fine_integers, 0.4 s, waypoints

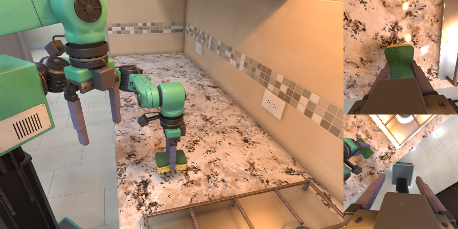R 413 70 296, 0 0 -100, 0 -100 0, 80. L 463 275 69, 1 -1 -100, 67 -74 1, 50. Camera 727 -180 562, -43 74 -52, 86 51 2
41288,7013,29600,31392,16,-42,8000,46275,27493,6860,29207,11335,114,5023

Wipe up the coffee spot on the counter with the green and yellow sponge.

41343,6940,29584,31405,14,-25,8000,45979,28123,6838,29231,11356,57,4800
